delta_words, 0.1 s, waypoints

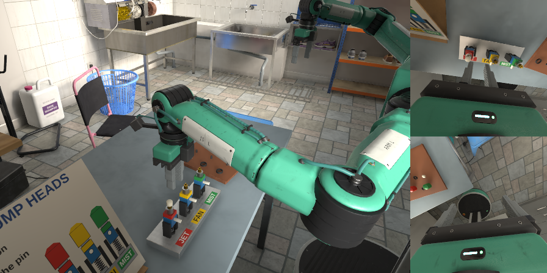R 419 324 1254, 0 100 0, 66 0 75, 110. L -60 463 579, 0 100 1, 43 -1 90, 26. Camera 642, 2 50 86, 100 -3 0

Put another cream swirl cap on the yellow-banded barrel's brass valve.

R right 0 tipaway 0 L right 47 down 19 away 106 tipnear 1 tipright 1 open 3
